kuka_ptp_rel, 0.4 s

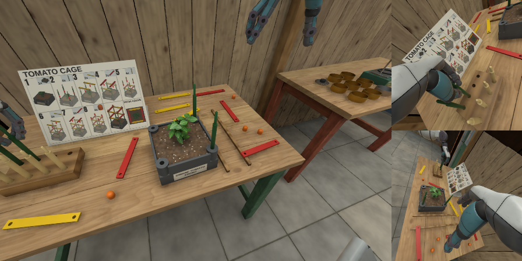R joints 117 93 -45 111 118 -88 -18, 523 -482 394, 0 -1 -100, 71 71 -1, 119, tips 21 -14 152, 30 130 154, 6 130 154. L joints 111 53 -63 92 91 -71 -16, 824 260 160, -2 2 -100, -63 78 3, 6, tips 21 -44 153, 33 -73 154, 9 -67 155. Torso joints 279. Base. Head -32 43. Camera 248 -44 493, 62 -39 -68, -53 -85 0

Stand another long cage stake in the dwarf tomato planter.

R: PTP_REL {A1 0.01, A2 -0.07, A3 0.02, A4 0.01, A5 -0.05, A6 -0.03, A7 0.07}
L: PTP_REL {A1 1.94, A2 -0.64, A3 1.23, A4 -0.64, A5 0.67, A6 -2.74, A7 0.56}
L: GRIP(0.0)
L: SET_thumb({thumb_x 1.7, thumb_y -6.2, thumb_z -2.0})
L: SET_index({index_x -0.2, index_y 0.5, index_z -0.6})
L: SET_middle({middle_x -0.9, middle_y 1.7, middle_z -1.5})
